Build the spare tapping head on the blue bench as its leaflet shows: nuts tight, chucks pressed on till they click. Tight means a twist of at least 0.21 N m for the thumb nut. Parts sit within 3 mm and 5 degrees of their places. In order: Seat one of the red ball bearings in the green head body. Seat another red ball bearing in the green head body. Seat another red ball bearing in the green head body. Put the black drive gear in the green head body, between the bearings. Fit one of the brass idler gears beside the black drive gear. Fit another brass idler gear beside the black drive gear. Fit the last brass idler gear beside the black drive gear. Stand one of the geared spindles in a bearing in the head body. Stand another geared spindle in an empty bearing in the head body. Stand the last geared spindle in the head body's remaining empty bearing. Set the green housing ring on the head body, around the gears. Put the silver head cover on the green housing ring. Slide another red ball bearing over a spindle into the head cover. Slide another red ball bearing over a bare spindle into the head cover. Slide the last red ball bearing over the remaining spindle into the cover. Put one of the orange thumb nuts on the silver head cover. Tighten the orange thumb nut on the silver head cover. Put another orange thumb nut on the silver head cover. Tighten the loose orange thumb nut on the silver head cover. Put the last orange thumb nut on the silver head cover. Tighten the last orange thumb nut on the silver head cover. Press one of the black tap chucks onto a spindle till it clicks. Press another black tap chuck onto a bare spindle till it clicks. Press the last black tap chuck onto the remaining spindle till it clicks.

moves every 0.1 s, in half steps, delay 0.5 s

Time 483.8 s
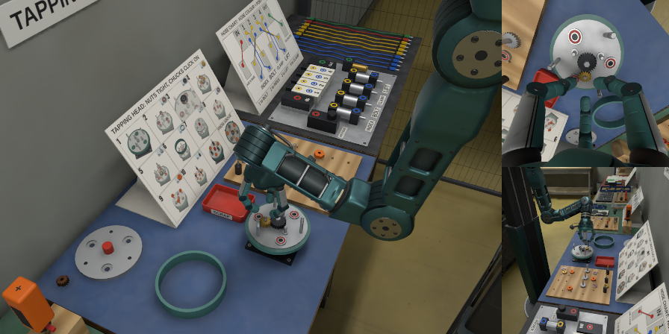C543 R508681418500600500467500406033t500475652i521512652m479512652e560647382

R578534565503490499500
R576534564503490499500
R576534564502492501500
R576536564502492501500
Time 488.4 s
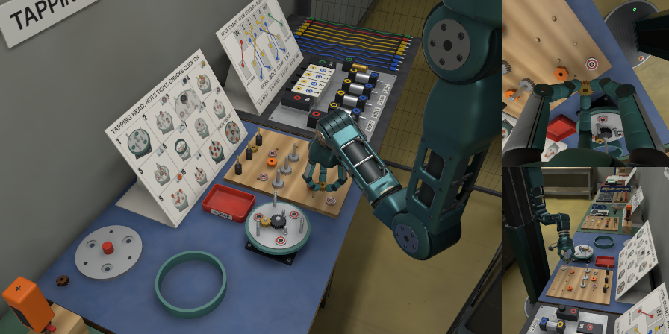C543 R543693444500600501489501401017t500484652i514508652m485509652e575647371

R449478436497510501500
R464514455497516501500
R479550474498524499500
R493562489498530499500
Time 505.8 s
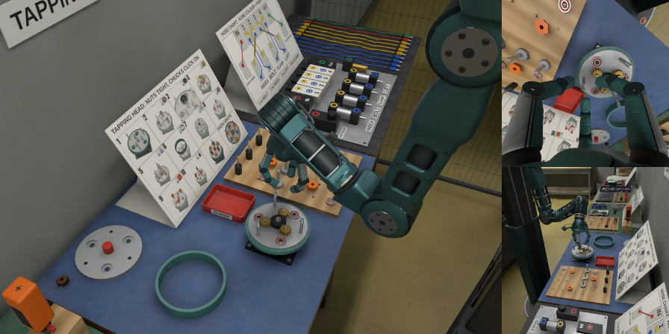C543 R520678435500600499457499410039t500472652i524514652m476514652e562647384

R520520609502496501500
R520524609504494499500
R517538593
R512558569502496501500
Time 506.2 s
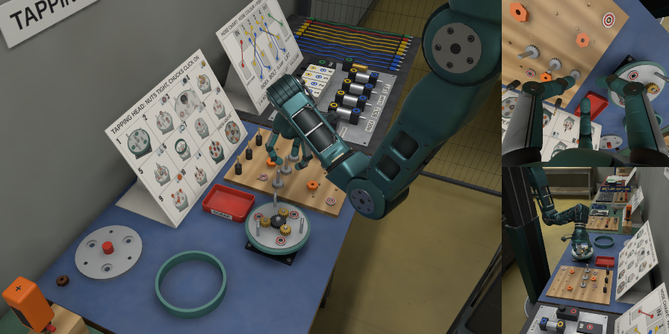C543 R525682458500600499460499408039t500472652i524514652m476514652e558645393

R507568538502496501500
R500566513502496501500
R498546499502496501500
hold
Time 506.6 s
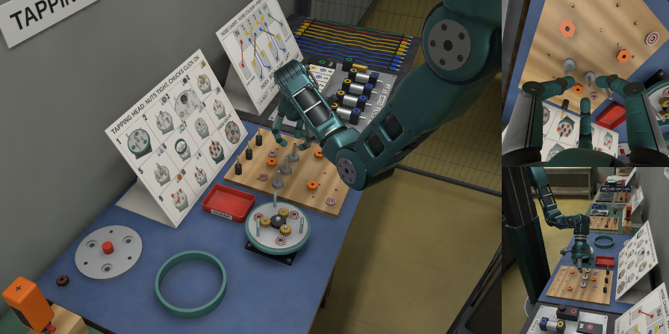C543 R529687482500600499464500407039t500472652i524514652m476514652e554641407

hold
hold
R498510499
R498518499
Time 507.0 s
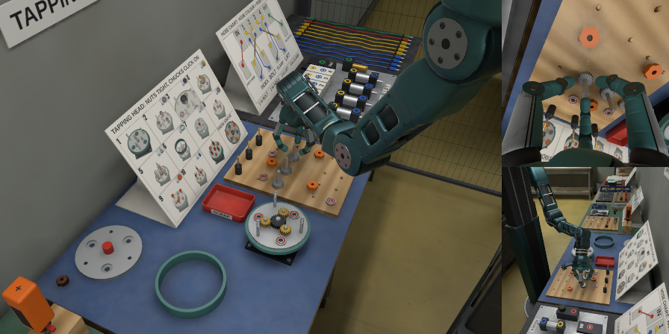C543 R530700489500600499466499406039t500472652i524514652m476514652e553638413

R498524499
R498526499
R500520500
R499512502
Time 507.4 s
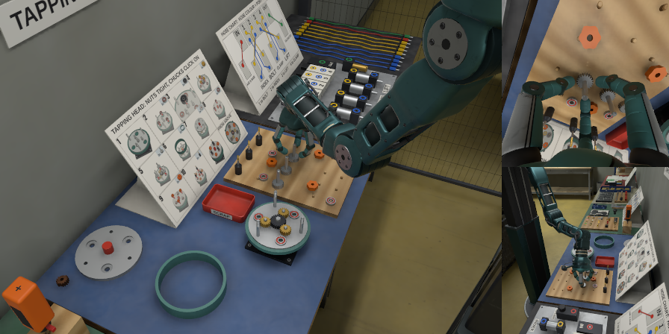C543 R530701489500600500467500406039t500472652i524514652m476514652e553638413

hold
hold
hold
Rt500504500i496498500m504498500
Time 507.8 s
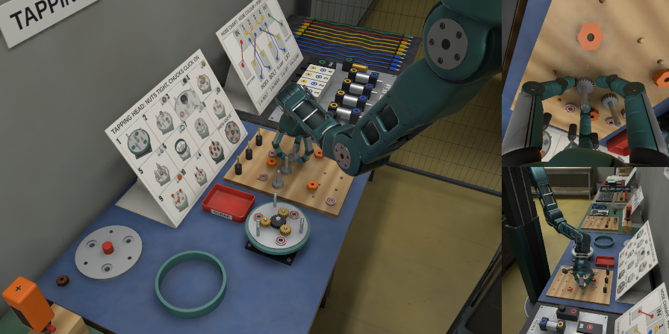C543 R530706489500600500467500406039t500472652i524514652m476514652e553638413

hold
Ri496498500m504498500
Rt500504501i496498500m504498500
Ri496498500m504498500
Rt500504500i496498500m504498500
Rt500501500i501500500m504497500
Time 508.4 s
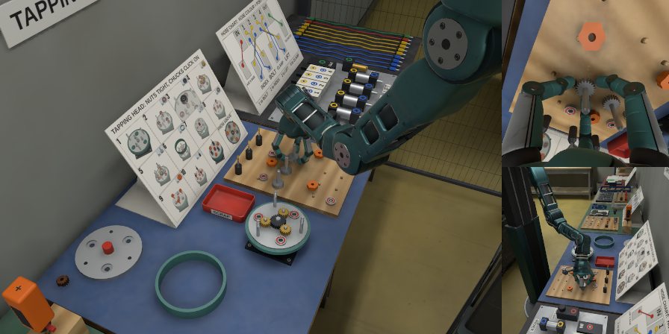C543 R530707489500600500467500406038t500473652i523513652m476514652e553638414

Rt500504498i495497498m504498498
Rt500509496i489494494m510494494
Rt500510496i487492494m511494494
Ri488493494
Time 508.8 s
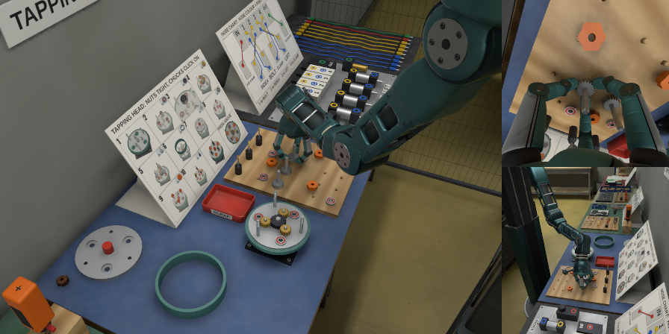C543 R530707489500600500467500406027t500478653i519511653m481511653e553638414

hold
hold
R500474500500490500500
R501446498500478500500
R499418496500474500500
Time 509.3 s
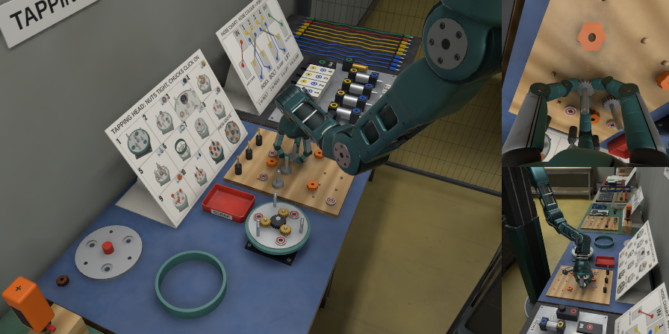C543 R530707489500600500467500406024t500480652i518510652m483510652e553638414

R494404486500474500500t500510496i488493494m511494494
R484416459500474500500t500511495i486492493m513493493
R472442430500474500500t500512495i485491492m514492493
R462464408498474499500t500513494i484490491m515492492
R457476398498474499500
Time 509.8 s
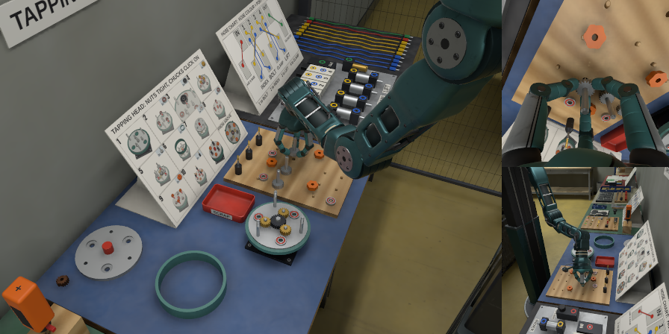C543 R530700489500600500477500403024t500480652i518510652m483510652e554639412

R455480396497474501500
R457480398497474501500
R457480398498474499500
R457482396498474499500
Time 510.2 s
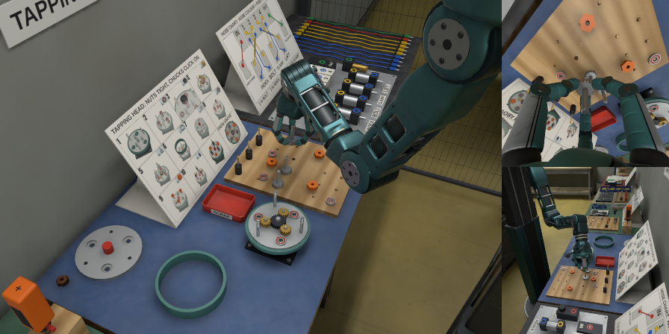C543 R526684478500600501496501400023t500480652i517510652m483510652e556642405

R457482396497474501500
R457482396497474501500
R459488403498474499500
R465504418498474499500
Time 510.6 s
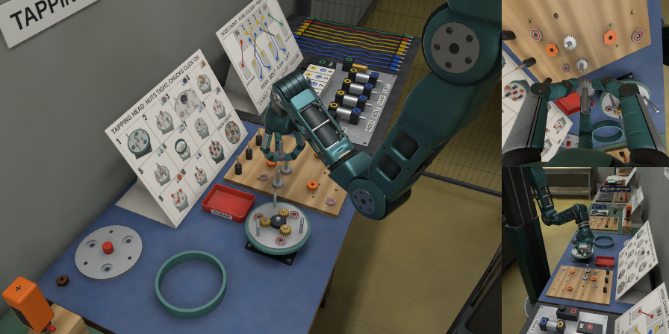C543 R517679456500600501515501401023t500480652i517510652m483510652e559646393

R478540445497474501500
R488572473497474501500
R495580490497474501500
R499568497499476502500
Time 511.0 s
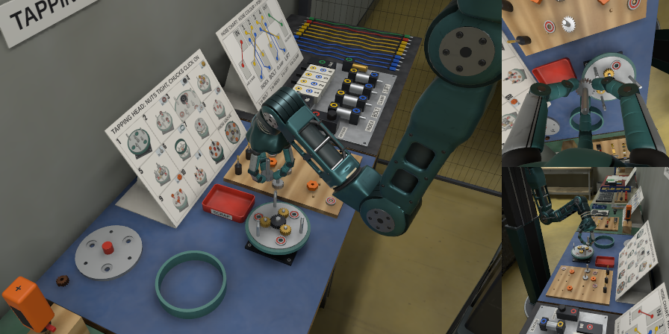C543 R508675434500600501535501406023t500480652i517510652m483510652e562647384

R500540500499486502500
hold
R500502500
hold
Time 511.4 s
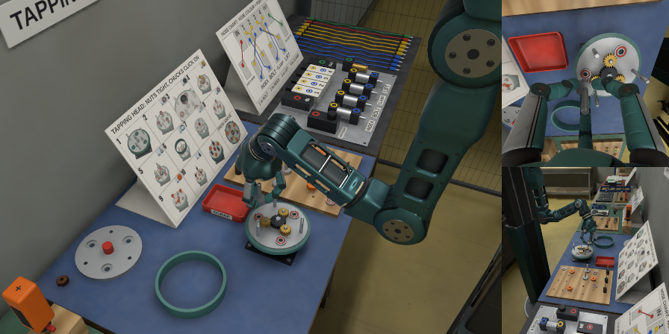C543 R503685424501600500552500415023t500480652i517510652m483510652e567647380

hold
R500504500
R500508500
R502510501
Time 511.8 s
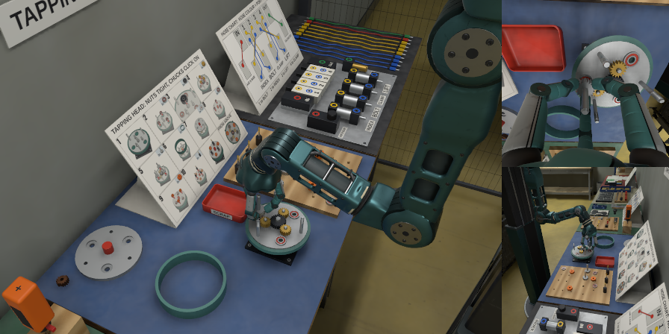C543 R503692424500600500559500420023t500480652i517510652m483510652e570648378

R502512501
R500510500
R500506500
R500504500
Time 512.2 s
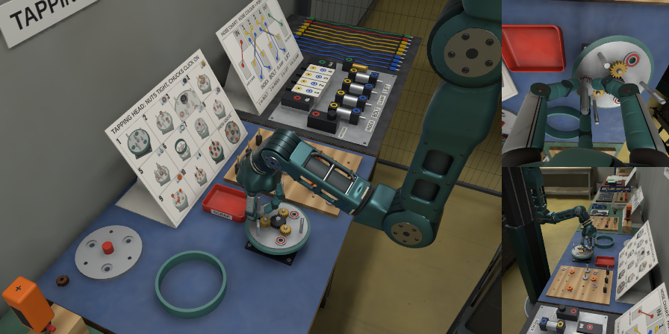C543 R503693424500600500559500420023t500480652i517510652m483510652e571648378

R500506500
hold
hold
Rt500511495i487491493m513493493
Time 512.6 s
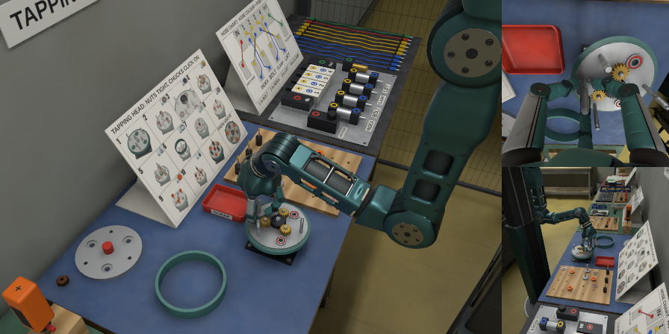C543 R503695424500600500559500419023t500480652i517510652m483510652e571648378

Rt500505499i494496498m506497498
Rt500499500i501500500m499500500
Rt500499500
R500502500t500498500i501501500m499501500
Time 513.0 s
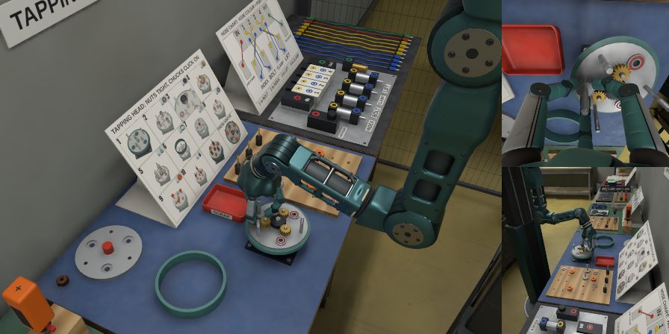C543 R503696424500600500559500419024t500480652i518510652m483510652e571647378

Rt500498500i502501500m498501500
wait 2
Rt500499500i501501500m498501500
Rt500499500
Rt500499500
hold
Ri501500500
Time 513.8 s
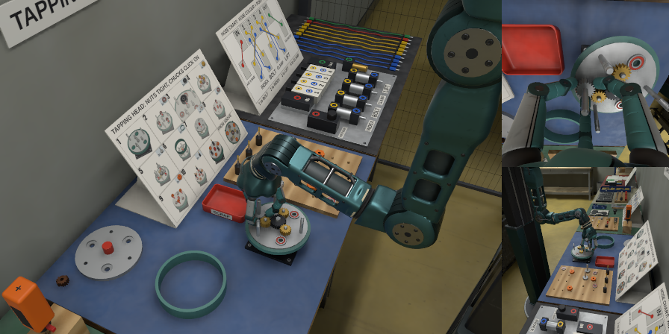C543 R503696424500600500559500419030t500476653i520512652m480511652e571648378

hold
Rm499500500
R500498500
R500482500500502500500
R500458500500506500500t500498500i501501500m499501500
R500432500501510498500t500497500i502501500m498501500
R501414504501512498500i502501500m498501500
R508424521500514500500
R516450543498514499500
R528484565498514499500
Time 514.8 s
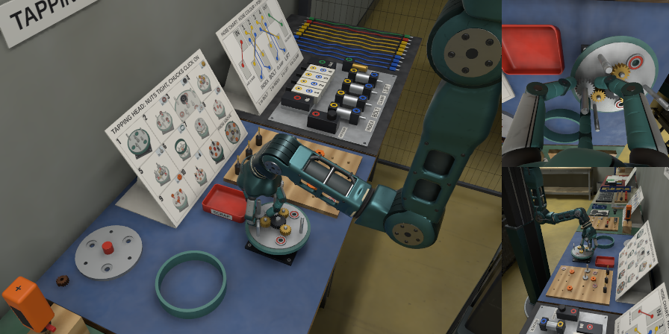C543 R504695424500600500559500419034t500475653i522513652m478513652e571648378

R534508584500514500500
R537520596501514498500
R539524596501514498500
R539524596502514501500
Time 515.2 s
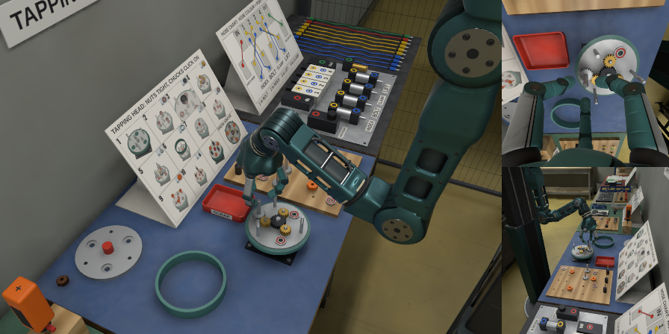C543 R504679426499600501552501414038t500472653i524514652m476514652e566647381

R538524594502514501500
R538524594503514499500
R536528593503514499500
R529544574502514501500
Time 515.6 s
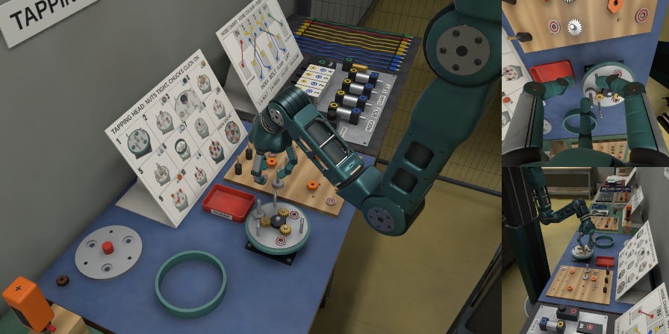C543 R511679443500600499542499409039t500472653i524514652m476514652e563647385

R520564550502514501500
R511570524503514499500
R502562507503514499500
R499540497502510501500
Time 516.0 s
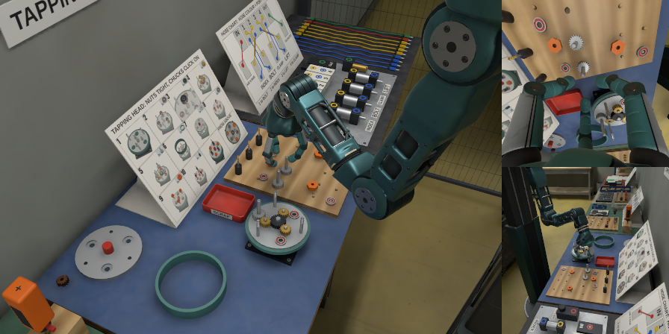C543 R519684463500600499533499405039t500472653i524514652m476514652e560645394

R499516497
hold
hold
R498510499
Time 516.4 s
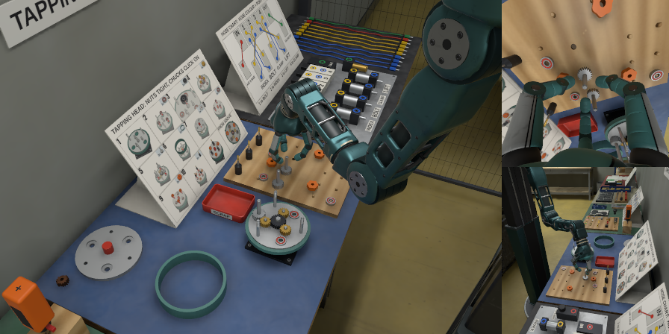C543 R524696475500600499522499403039t500472653i524514652m476514652e559644400

R498518499
R500522500
R500524500
R500520500
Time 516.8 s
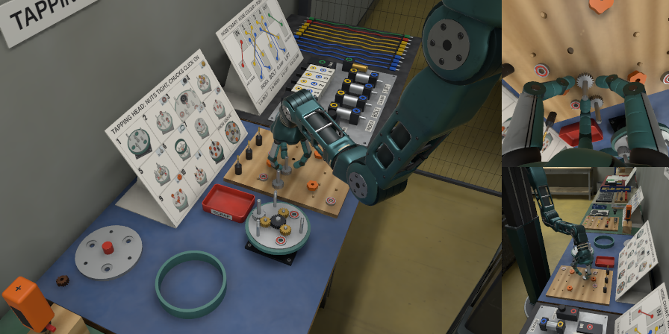C543 R524701475500600500518500402039t500472653i524514652m476514652e559644400

R500512500
hold
R500502500
Rt500503500i498499500m502499500
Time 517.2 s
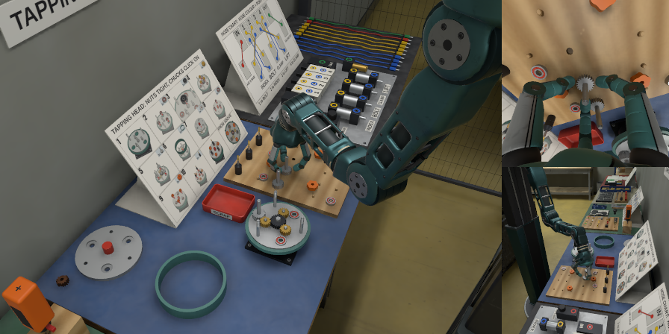C543 R524704475500600500518500402039t500472653i524514652m476514652e559644400

Rt500505500i496498500m504498500
Rt500505500
Rt500505500i496498500m504498500
Rt500505500i496497500m504498500
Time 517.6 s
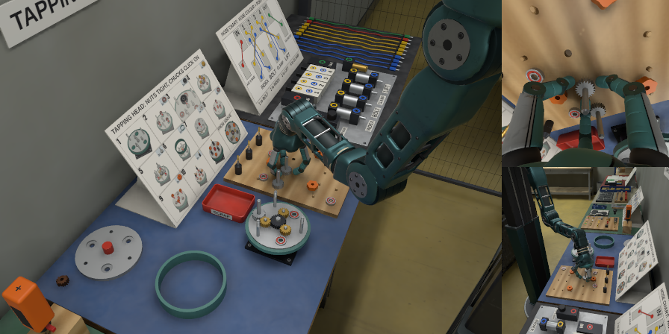C543 R524707475500600500518500402039t500472653i524514652m476514652e558644400

Rt500505500i496498500m504498500
Rt500500499i499500500m504497500
Rt500505497i494496497m506497497
Rt500510495i488493493m512493493
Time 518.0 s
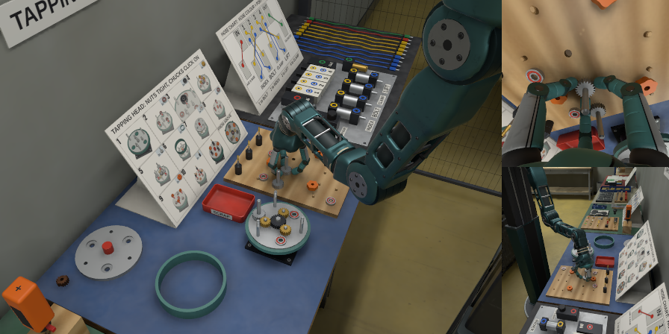C543 R524707475500600500518500402030t500477653i521512652m479512652e558644400

Rt500513495i485491492m514492492
Rt500510497i489493495m511494495
hold
Rt500509496i488493494
Rm511493494
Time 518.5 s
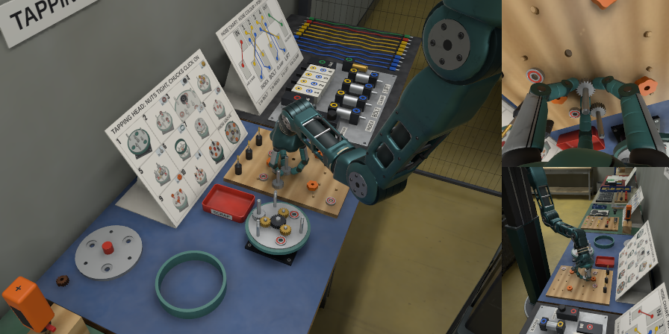C543 R524707475500600500518500402026t500479652i519511653m482510653e558644400

hold
R500496500t500510496i487492494m512493494
R500476500500496500500i487492493
R500450500500492500500t500511495m513493493
R500422500500490500500i486492493
R501404498500490500500m513492493
R499400491500492500500t500512494i484491492m515492492
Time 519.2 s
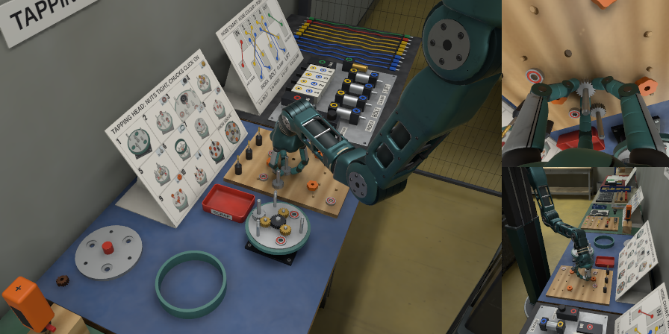C543 R524707475500600500518500402024t500481652i518510652m483510652e559644400

R496410478498492499500t500513494
R493436450498490499500
R489462421498490499500m515491492
R487482402500490500500
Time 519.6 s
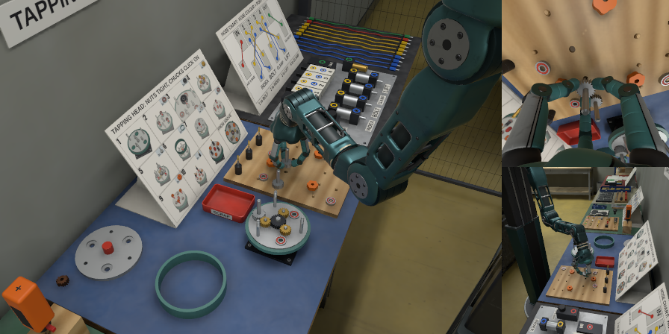C543 R524698475500600500523500403023t500481652i518510652m483510652e559644400

R488490393500490500500
R488494393498488499500
R487494395498488499500
R487494395498490499500
